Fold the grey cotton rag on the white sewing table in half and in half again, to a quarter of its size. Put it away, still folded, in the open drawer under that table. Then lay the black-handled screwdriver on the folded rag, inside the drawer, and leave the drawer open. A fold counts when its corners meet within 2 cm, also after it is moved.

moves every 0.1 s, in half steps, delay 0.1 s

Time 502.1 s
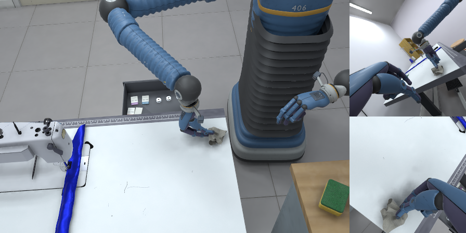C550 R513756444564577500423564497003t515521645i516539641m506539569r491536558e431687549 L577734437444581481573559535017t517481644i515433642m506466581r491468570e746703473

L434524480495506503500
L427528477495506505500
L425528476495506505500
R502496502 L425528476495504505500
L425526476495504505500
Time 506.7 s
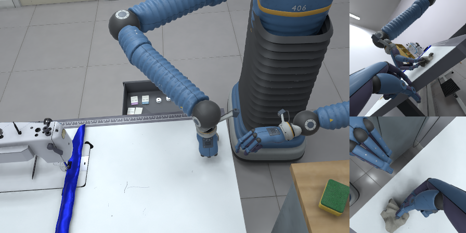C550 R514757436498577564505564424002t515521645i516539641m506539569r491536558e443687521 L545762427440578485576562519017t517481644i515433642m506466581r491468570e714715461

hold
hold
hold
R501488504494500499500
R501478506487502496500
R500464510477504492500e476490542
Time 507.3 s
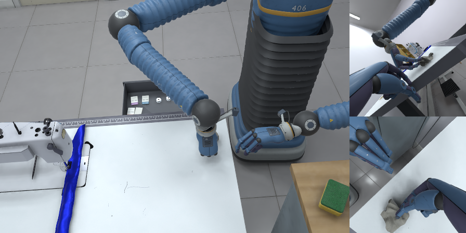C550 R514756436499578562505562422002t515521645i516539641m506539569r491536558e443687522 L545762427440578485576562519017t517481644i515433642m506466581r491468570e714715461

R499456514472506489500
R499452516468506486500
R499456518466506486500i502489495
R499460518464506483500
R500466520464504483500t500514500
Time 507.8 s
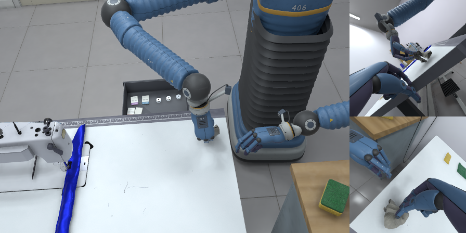C550 R514746438511592538507537407002t516521645i518539641m506539569r491536558e435685538 L545762428440578485576562519017t517481644i515433642m506466581r491468570e714715461

R498470520466504484500m500499498
R499472518470504484500
R499478514478502488500
R502484513485502491500m501499498
hold
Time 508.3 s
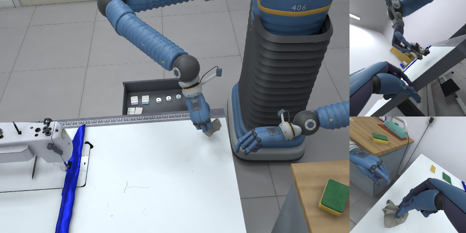C550 R515740441524596512507511401002t516522645i520539642m506538568r491536558e428686557 L545762428440578485576562519017t517481644i515433642m506466581r491468570e714715461

hold
R502496500498500500500m500499498
R502496502
hold
hold
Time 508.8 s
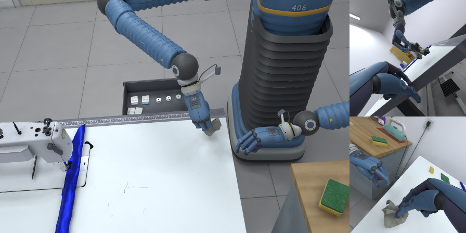C550 R514740441525596510506508401001t516522645i520539642m506538568r491536558e428686560 L545762427440578485576562519017t517481644i515433642m506466581r491468570e714715461

hold
hold
R504496501
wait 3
R502496500494500501500
R502496500487502504500
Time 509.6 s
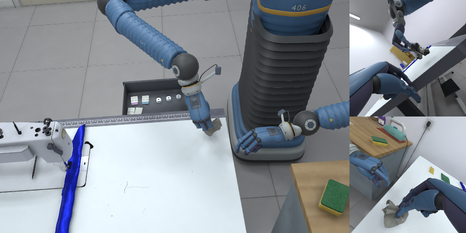C550 R515740441525596509506508401001t516522645i520539642m506538568r491536558e428686560 L545762427440578485576562519017t517481644i515433642m506466581r491468570e714715461

R502496502479502506500
R504496503470502507500
R504496503464504508500
R504498501464504508500
R504498501464504508500
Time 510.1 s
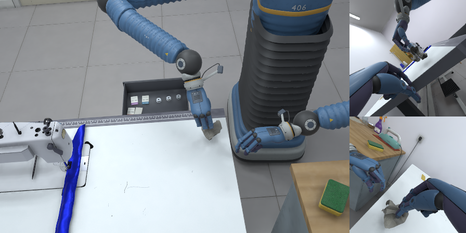C550 R515740439519597485504484401001t516522645i520539642m506538568r491536558e426687566 L545762428440578485576562519017t517481644i515433642m506466581r491468570e714715461

R506498501462504507500
R504498501462504507500 Lm501500500
R504500499462504507500
R504500499462504507500
R504500499464504510500 Lm499500500
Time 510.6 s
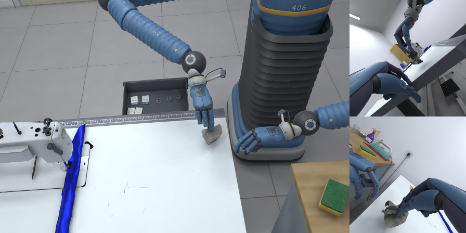C550 R515740437512587453503452412001t516522645i520539642m506538568r491536558e425689573 L545762428440578485576562519017t517481645i515433642m507466581r491468570e714715461

R504500499464504510500
R502500498466502506500
R502500500475502506500 Lm501500500
R504498501483502505500
R504496501 Lt498503500
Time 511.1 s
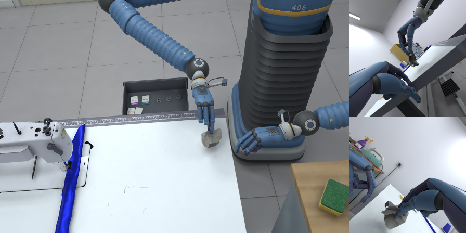C550 R515740436505572430504430429001t516522645i520539642m506538568r491536558e425692574 L545762427440579485576562519017t516481644i515433642m506466581r491468570e714715461

Lt498503499
R502494500498500500500
hold
R502496502
R502498502
R502512502
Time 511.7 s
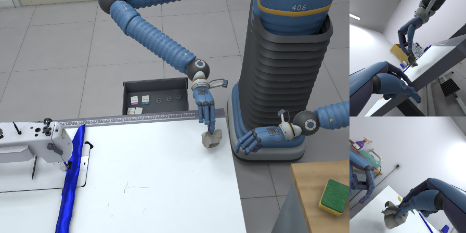C550 R515740435505570428504428431001t516522645i520538642m506538568r491536558e426692574 L545762427440578485576562519017t517482644i515433642m506466581r491468570e714715461

R501524506
R501528518
R499524530502500500500
R499518538
R499514540504500501500
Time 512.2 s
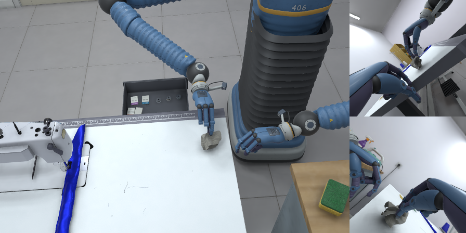C550 R515746439505570429504429430001t516522645i520538642m506538568r491536558e425693575 L545762427440579485576562519017t517482644i515433642m506466581r491468570e714715461

R499514540 Lt499503499
R498516542
R498514542504500501500 Lm500500501
R499512538
R500510535506500501500
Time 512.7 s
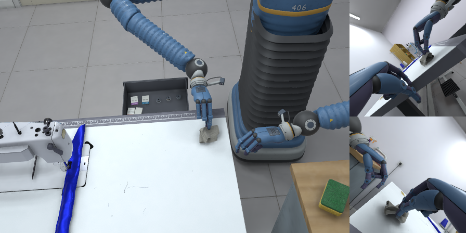C550 R514751449504572431505430428001t516522645i520538642m506538568r491536558e425691583 L545762427440578485576562519017t517482644i515433642m506466581r491468570e714715461

R499506528506500501500
R501500516
R503498507502500500500
R502496502
hold
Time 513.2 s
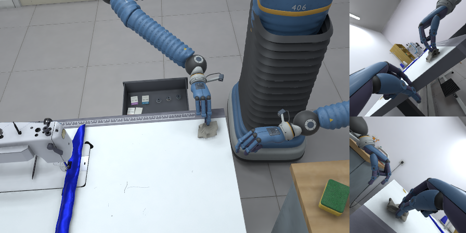C550 R514754455504574433505433426001t516522645i520538642m506538568r491536558e425689587 L545762427440578485576562519017t517482644i515433642m506466581r491468570e714715461

hold
hold
L500482502501504496500
L497466504501510492500
L493452505502514490500
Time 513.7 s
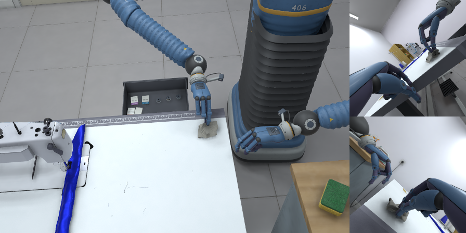C550 R514753455504574433505433426001t516522645i520538642m506538568r491536558e425689587 L545760428441580487578561517017t517482644i515433642m506466581r491468570e713712460

L491450506502516488500
L483450505502516486500
R502496502 L473462505501520482500
L462476505500524480500
L450486505498526479500
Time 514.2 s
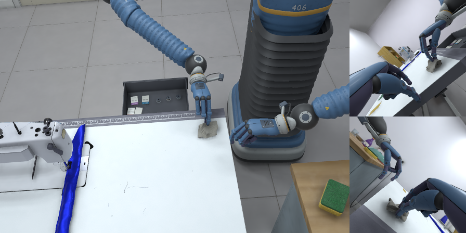C550 R514753455504574433505433426001t516522645i520538642m506538568r491536558e425689587 L540751429450587497586550504017t517482644i515433642m506466581r491468570e697669455

L442496506498526479500
L438500507498526477500e335426533
L437502509498526477500e352458534
L439504509498524479500e368484531
L446502509497522483500e390500527
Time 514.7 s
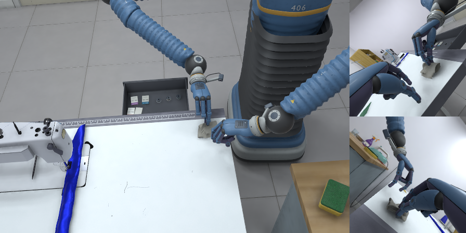C550 R514754455504574433505433426001t516522645i520538642m506538568r491536558e425689587 L524752431468595506593532482017t517482644i515433642m506466581r491468570e658640463

L460500507498516487500e420514516
L475498506499510492500e449514511
R504496501 L489498502499504496500e469514505
hold
L502496502t498503499
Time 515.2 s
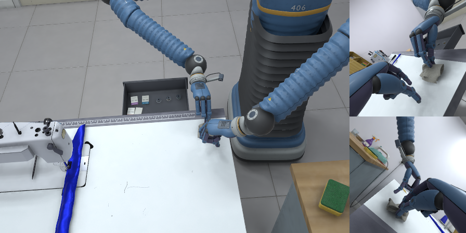C550 R514753455504574433505433426001t516522645i520538642m506538568r491536558e425689587 L517752432478597508593524471017t517482644i515433642m506466581r491468570e641640467

hold
hold
L501494504504496503500
R502496502 L503492509507490505500e516518489
L504488513511484508500e536526480
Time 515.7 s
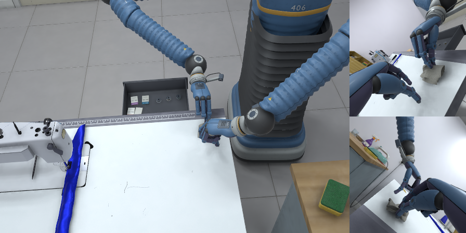C550 R514753455504574433505433426001t516522645i520538642m506538568r491536558e425689587 L516752433476597509593525474017t517482644i515433642m506466581r491468570e641640467

L505482519513478508500e549532474
L504482521516474511500e560536474
L502484523518472513500e558548472
L501488527518472515500e562560471
L503490531516472515500e564568471
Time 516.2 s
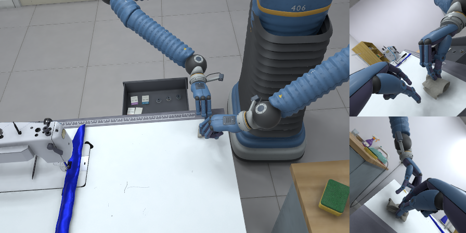C550 R514753455504574433505433426001t516522645i520538642m506538568r491536558e425689587 L516749438465592515593536499017t517482644i515433642m506466581r491468570e656647461

L504496535515476517500e560582472
L504498533515478517500
L503510527512484512500
L501506516506490509500
L501510514503494505500
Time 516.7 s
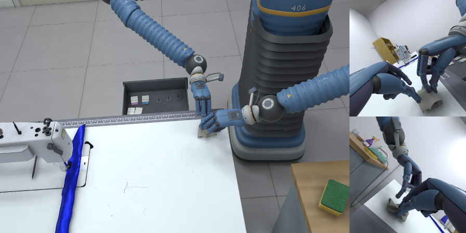C550 R514753455504574433505433426001t516522645i520538642m506538568r491536558e425689587 L516749445450585518586546522017t517482644i515433642m506466581r491468570e673665455

L502516513502498502500
L501514506
L501516504
R502496500 L502508502
hold
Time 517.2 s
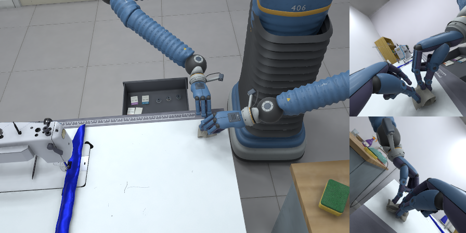C550 R514753455504574433505433426001t516522645i520538642m506538568r491536558e425689587 L516754447449584518585547524017t517482644i515433642m506466581r491468570e676674453

L502496502
Lm500500499
Lt498503500
L500500502
L500502502
L499502504t499501500
L499500504
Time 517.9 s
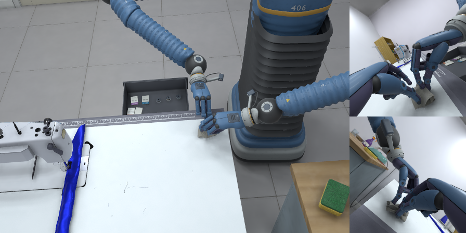C550 R514753455504574433505433426001t516522645i520538642m506538568r491536558e425689587 L515754447449584518585547524019t516484645i515433642m506466581r491468570e675675453

L500500502t498501500
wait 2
Lt497502499
hold
Rt500511500i498495496m500498500r500499503 L499502504t497503499
Rt499507500i497507499m500498503r500498506
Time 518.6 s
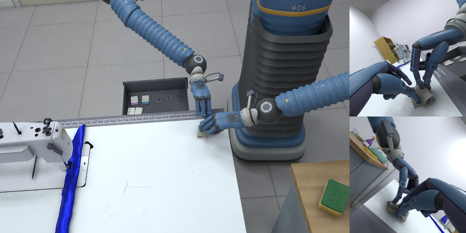C550 R514753455504574433505433426001t516522645i520539642m506538568r491536558e425689587 L515755447449584518585547524018t516483644i515433642m506466581r491468570e675675453

Rt499504500i497517501m500497510r500495509
Ri498517501m500498507r500497509 Lt497504499
Rt499501499i498512501m500499505r500499506 Lt497505499
Ri499504500m500500503r500500503 L500504502
Ri499500500 Lt496505499
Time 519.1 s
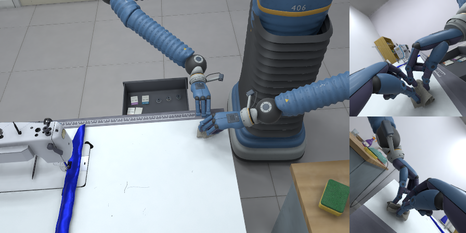C550 R514753455504574433505433426007t516525644i515558642m506536574r491532570e425689587 L515755447449584518585547524018t516482644i515433642m506466581r491468570e675675453

Rt499501500i500499500 Lt496506499
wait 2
R499492514t499496500i500503500 Lt496506499
R495486526t499493500i500506500
R492482533m501500503 Lt495507499
R492482531500498500500t499497500e500488543 Le496516499
